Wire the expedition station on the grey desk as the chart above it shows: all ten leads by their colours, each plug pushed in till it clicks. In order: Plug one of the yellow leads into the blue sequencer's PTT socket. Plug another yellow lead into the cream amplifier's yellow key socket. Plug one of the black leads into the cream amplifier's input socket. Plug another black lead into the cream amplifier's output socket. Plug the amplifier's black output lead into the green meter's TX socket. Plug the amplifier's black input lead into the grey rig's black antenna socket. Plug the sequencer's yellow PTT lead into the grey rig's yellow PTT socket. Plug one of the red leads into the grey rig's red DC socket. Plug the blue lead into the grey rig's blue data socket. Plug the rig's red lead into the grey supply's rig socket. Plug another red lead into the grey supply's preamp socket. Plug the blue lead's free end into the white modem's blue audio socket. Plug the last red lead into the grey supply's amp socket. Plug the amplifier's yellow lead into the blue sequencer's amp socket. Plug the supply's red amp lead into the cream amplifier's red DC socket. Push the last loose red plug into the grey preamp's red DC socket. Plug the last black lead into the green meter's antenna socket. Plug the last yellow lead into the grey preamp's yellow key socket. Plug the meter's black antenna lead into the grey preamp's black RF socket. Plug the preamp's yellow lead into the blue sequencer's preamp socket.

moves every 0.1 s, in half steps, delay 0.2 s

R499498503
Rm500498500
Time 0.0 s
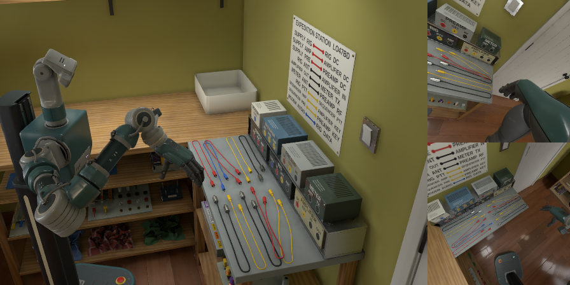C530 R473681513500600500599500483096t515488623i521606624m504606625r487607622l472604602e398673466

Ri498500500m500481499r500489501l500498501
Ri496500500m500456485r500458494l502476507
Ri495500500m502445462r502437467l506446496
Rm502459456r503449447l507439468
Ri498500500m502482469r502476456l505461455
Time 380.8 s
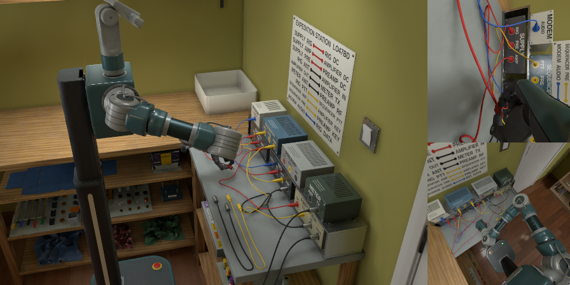C530 R516738612552574458562500578002t518534606i520558608m507544564r490542557l478541552e507668544

R554442439502446504500t502518490i502483489e430426343
R561444446503442503500t503520488i504481487
R570450455503444503500t503521486i503479485e435424413
R573456467503448503500e460420461
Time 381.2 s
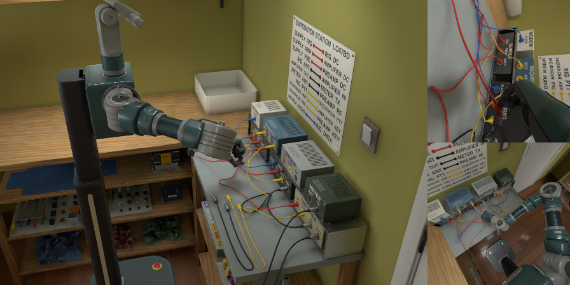C530 R527725598563575481529499596002t517534606i520558608m507545563r490543556l478542551e498649511

R572464481503456501500e486428498
R566474490503466501500
R553484500503478501500t503520487i504481486r500501500
R540490506501488502500t503516491i503484490m500501499r500501499
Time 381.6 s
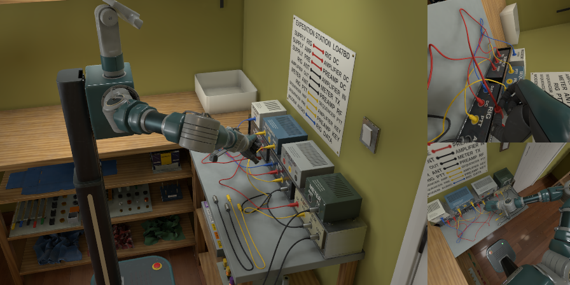C530 R542715591564576508491497600002t518534606i519558608m507545563r490543556l478542551e489633501

R525496506501494502500t502511494i502488493m500501498l500501499
R514496507500496500500t501510494i502490494m500501499
Rt500510494
Rm500500501l501499501
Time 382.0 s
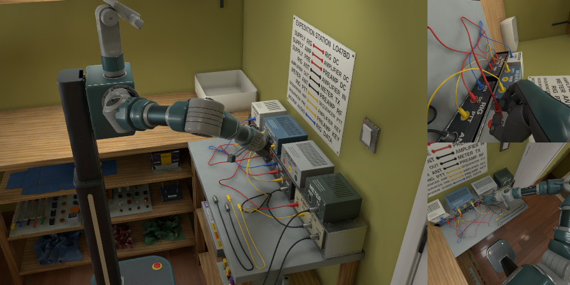C530 R552713592562577517479496598003t519534607i518558608m507545562r490543555l478542550e492627507

R498500501
hold
hold
R502506504501498497500
R509516505502498495500
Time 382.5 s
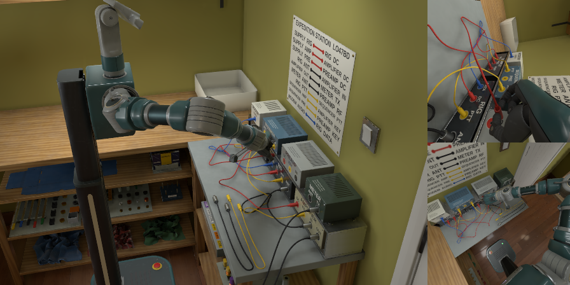C530 R553713592562577517478496598003t519533607i518558608m507546562r490543555l478542551e492626508

R518528505501498493500
R522534505501498493500
R519530507501498493500
R513522505502498495500
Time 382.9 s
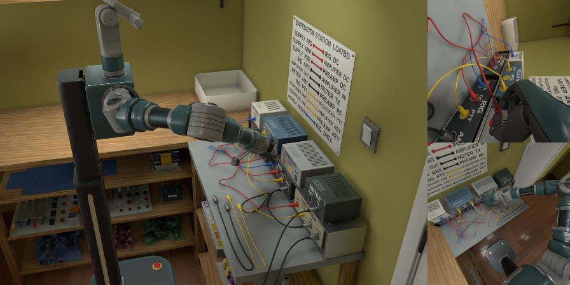C530 R555716593564575518477496597003t519533607i518558608m507546562r490543555l478542551e493632507

hold
hold
R496498502
hold
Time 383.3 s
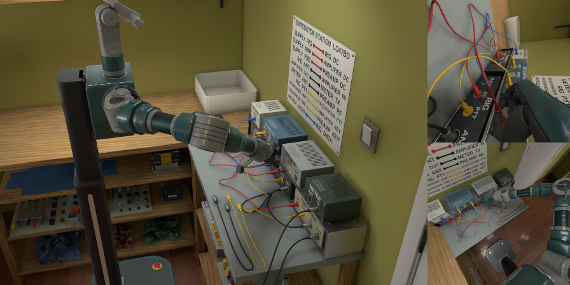C530 R559722593566572520476496597003t519533607i518558608m507546562r490543555l478542551e495639508

R499500503
R503498503
R507498506
R509498505498500501500
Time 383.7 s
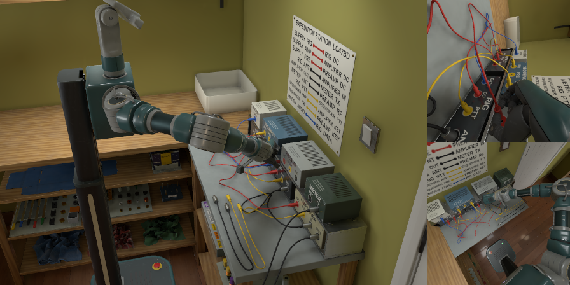C530 R559722594566572520476496597003t519533607i518558608m507546562r490543555l478542551e495639508

R509500505
R509498505
R508498503500498500500
Rt499511494i503489493r500500501
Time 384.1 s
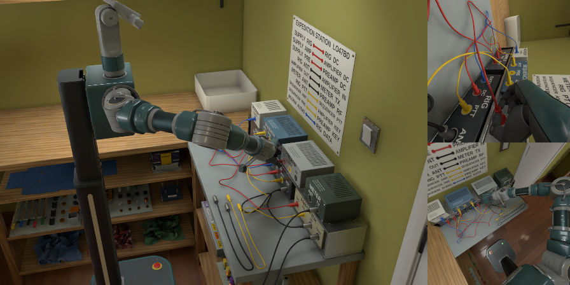C530 R561722594566573519476496597003t519533606i518558608m507546562r490543555l478542551e496638510

Rt499513493i503487492
Rt499516491i502485490
Rt500518489i501484489
Rt501520487i504481487
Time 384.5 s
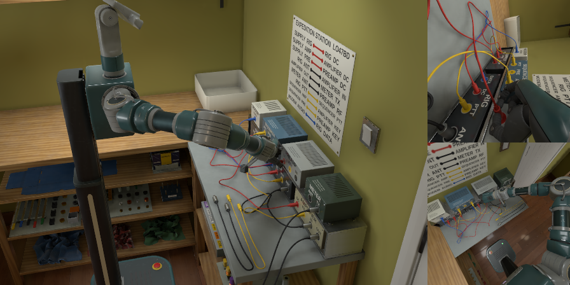C530 R562722594565573520475496597003t519534606i520558608m507546562r490543556l478542551e497638511

Rt501521487
Rt501522486i504480486
R502496504501500497500
R504496505503500492500i504480485
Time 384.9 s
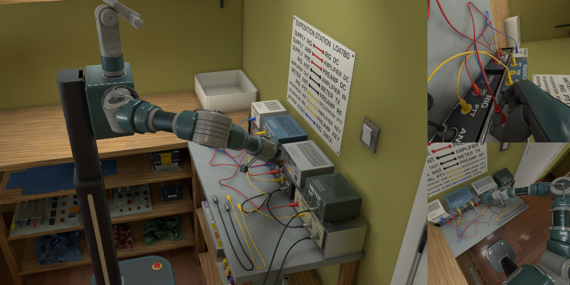C530 R562722594565573520475496597003t519534607i519558608m507546562r490543556l478542551e497638511

R509496505502498490500
R513496505501496493500
R516496506502496495500
R519494507
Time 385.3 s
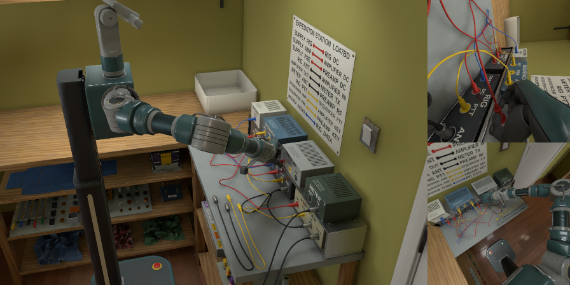C530 R562722595568570522474496596003t520534607i519558608m507546562r490543556l478542551e496641509

R520494506499498498500
R522494505499498498500
R520494504499498498500t497522485i503481488
Rt499522486i504481488
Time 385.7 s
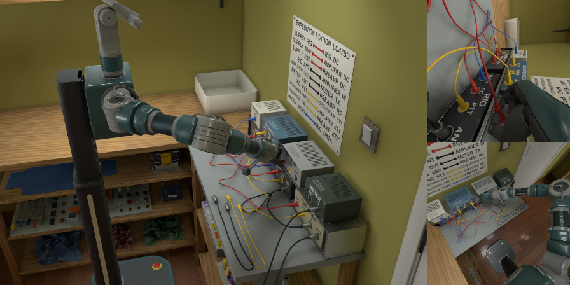C530 R564722595568569524471496596003t522533607i519557606m507546562r490543556l478542551e497642510

hold
hold
R507496501t498513493i502489494
R503498501t499501500i500498500
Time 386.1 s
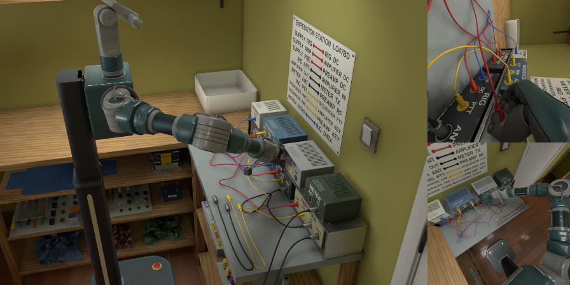C530 R565722595568569524470496595003t523534606i519557606m507546562r490543556l478542551e497642511

R500500500t499499500i500501500
R498500501t499498500i500502500
Rt500497500
Rt500497501i500502500
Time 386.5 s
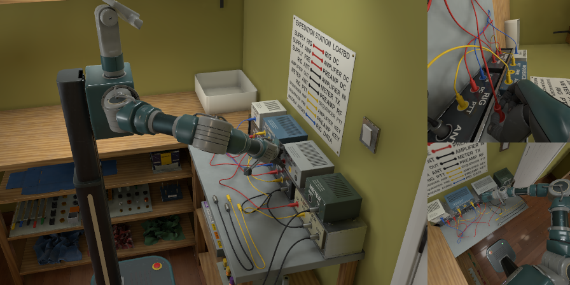C530 R565722595569569524470496595004t523533606i519558607m507546562r490543556l478542551e497642510

R493494499500500500500t498495500i499506500m500499504r500499502l500498502
R488486497501502502500t497498500i499504501m500499505r500500503l501497503
R475478494504506505500t496497500i499506501m500500506r500498505l500498505
R462472489509510511500t497499500m500500506r500499504
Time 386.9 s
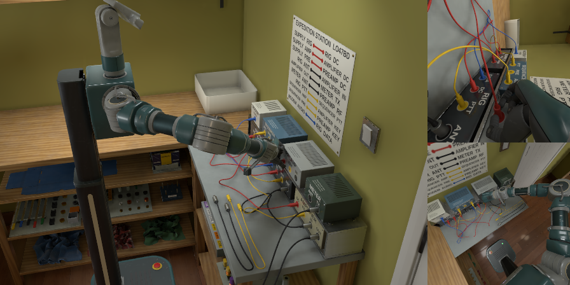C530 R564721595569568524471496596011t521528607i518562607m507545564r490543557l478540552e496642510

R449474484515518519500m500499505r499500503
R440478483523528527500m500499504r500499505l501500502
R434488484527534532500i500501500m500499503r500498504
R431498483527538536500l501500502
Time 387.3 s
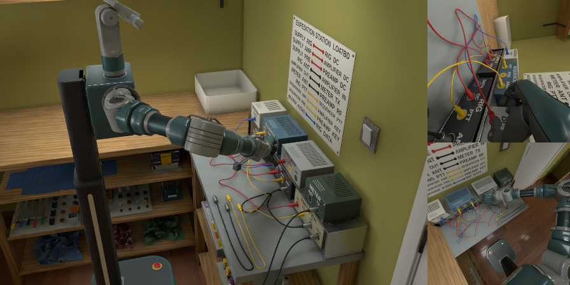C530 R555716592564574523482484597014t518527607i517567608m507544572r490542562l478539556e491640503

R432510480526540539500r500500501l500500502
R433520477524540540500
R436530474522542540500
R438536473519542542500
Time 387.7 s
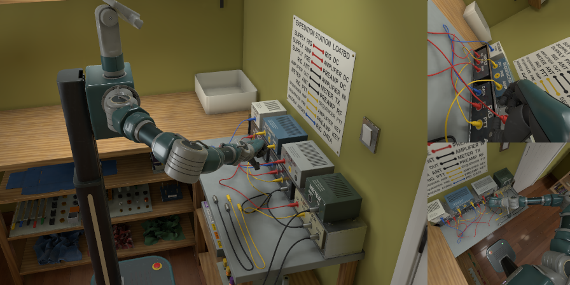C530 R540717588548585523518465592014t518527607i517567608m507543574r490540566l479539559e479650490

R438540473516542541500
R437542476516544541500
R437544478516546541500e469510485
R438546480514546540500
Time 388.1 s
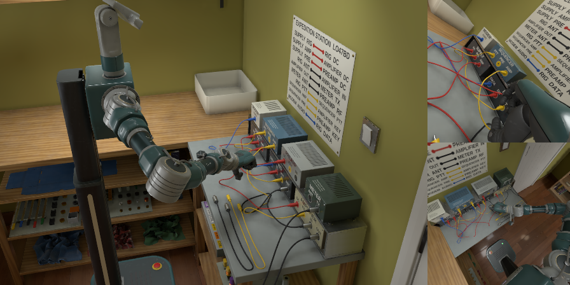C530 R526725581528593524557464574014t518527607i517567608m507543574r490540566l479539559e467660483

R437550482512546541500
R437552482512546541500
R441552485510542537500
R443550486508536532500
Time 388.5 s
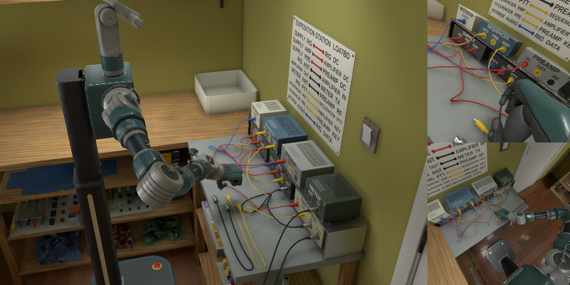C530 R512736577507596528587480545014t518527607i517567608m507543574r490540566l479539559e462662481

R453546488504526523500
R464538492502516514500
R474528496501506508500
R484516498
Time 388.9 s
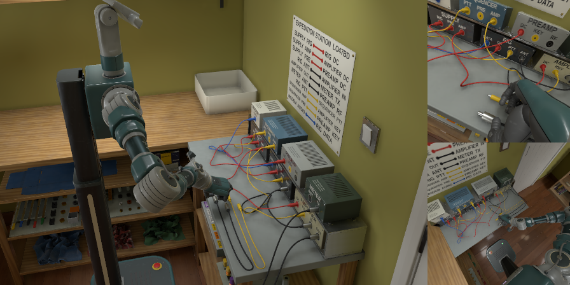C530 R500747574495594533598498522014t518527607i517567608m507543574r490540566l479539559e460666480

R492506501500500500500
hold
R499500503
hold
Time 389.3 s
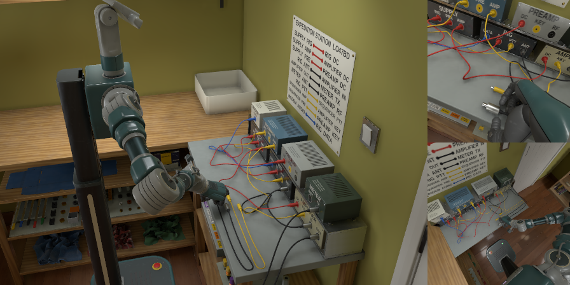C530 R498750573493594534598500520014t518527607i517567608m507543574r490540566l479539559e459668481

hold
R501500502495500498500
R504502505488500499500
R504502509486500498500
R504502509485500496500
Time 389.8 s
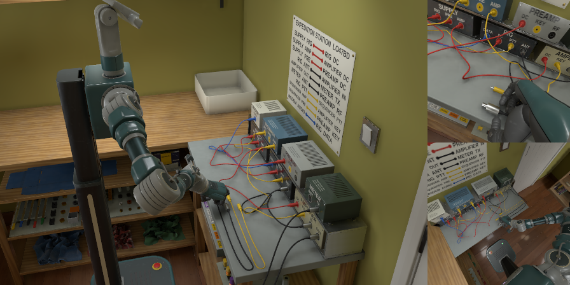C530 R498750573494595531598500520014t518527607i517567608m507543574r490540566l479539559e459668481

R503504507488500497500
R502506505490500498500
R500508504
R499510503
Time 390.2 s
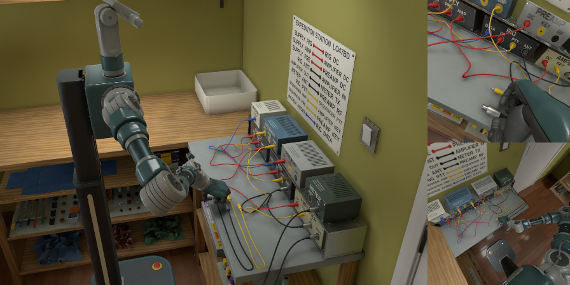C530 R500751574496598522598500520014t518527607i517567608m507543574r490540566l479539559e463672484

R498510501
R498510501e505498502
R498510501
R499510503
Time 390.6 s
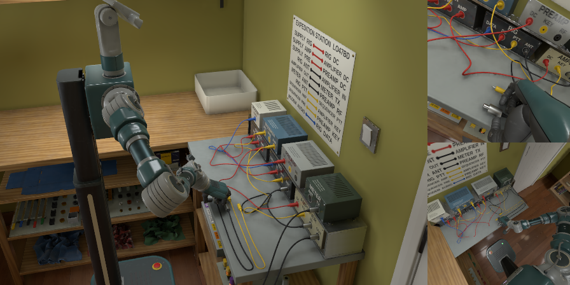C530 R500754575496598520598500520014t518527607i517567608m507543574r490540566l479539559e464674485

R496512502
R498498501
R498498501
hold
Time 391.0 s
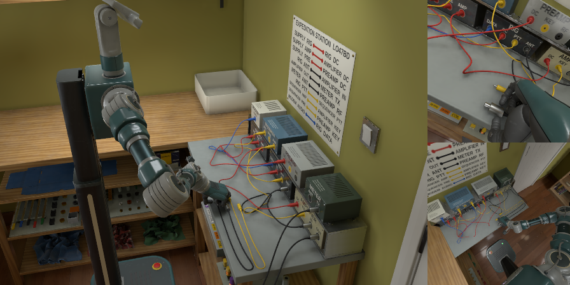C530 R500755575497598520598499520014t518527607i517567608m507543574r490540566l479539559e465674486

hold
hold
hold
Rt500502500i500498500
R498498501498500505500t500503499i500498499
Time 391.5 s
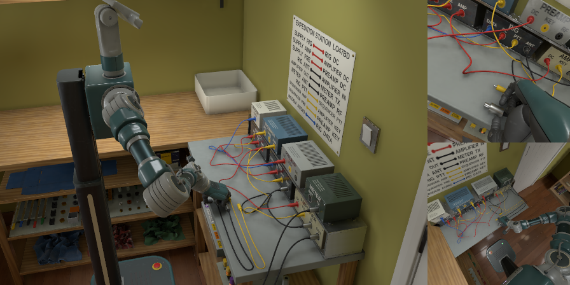C530 R500755575496598520598500520014t518527607i517567608m507543574r490540566l479539559e465674485

R498498501497500512500t500507498i501494498m500500498r500500498l500501498
R498500501499500512500t501510496i502491496m500500497r500500497l501500497
R499504503t501509497i502491497m500500497r500500497l501500497
R498508501t499496501i499503502m500500502r500500502l500500502
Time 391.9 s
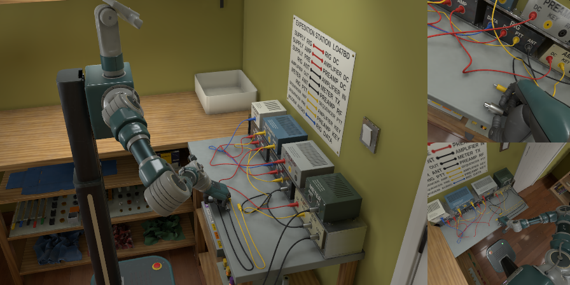C530 R500755575491598519598506520007t518531605i518563606m507543573r490540565l479539558e465673486

R498500501t499494502i499504502l500500502
Ri498505503
Ri499502501l500500501
Rt500500501
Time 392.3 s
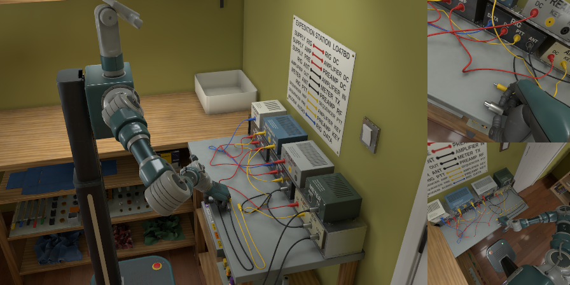C530 R500755574489598519598507520010t517529606i518565607m507543574r490540566l479539559e466673486

Rt500501500
Ri500499500
hold
hold
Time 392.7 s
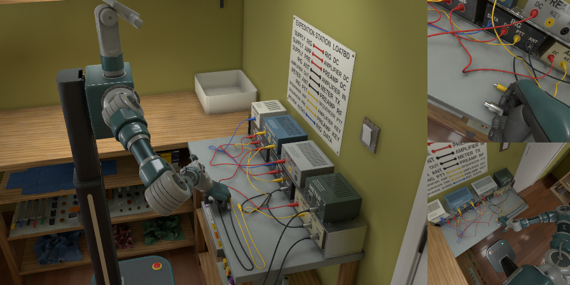C530 R500755575489598519598507520012t517528607i517566608m507543574r490540566l479539559e466673486

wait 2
Rt500502500i500496500
Rt500505500i501494500
hold
Ri501494500
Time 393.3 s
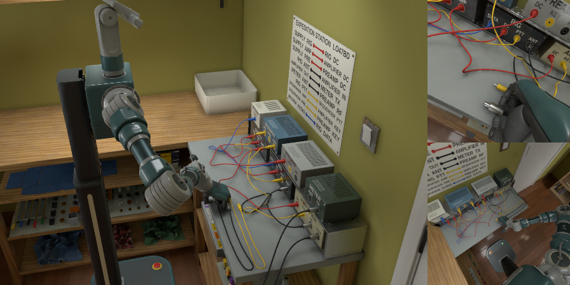C530 R500755575489598519598507520009t517529607i518563608m507543574r490540566l479539559e466673486

Rt501502498i501495497
Rt501511494i502487492m500500497r500500497l500500498
Rt502520488i504482486l501500497
Rt502521488i504481487m500500497r500500497
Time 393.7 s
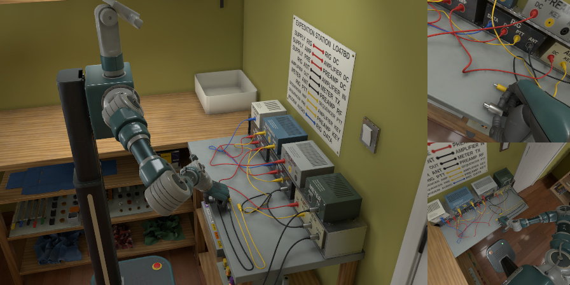C530 R500755575489598519598507520006t518531607i518559608m507543574r490540566l479539559e466673486

R498498501t503522487i505480487m500500497r500500497l501501497
R498494501t503521488i504480488m500500497
R499486503m500500497r500500497l500500498
R507476501498502501500i505479487m500500497r500500497l500500498
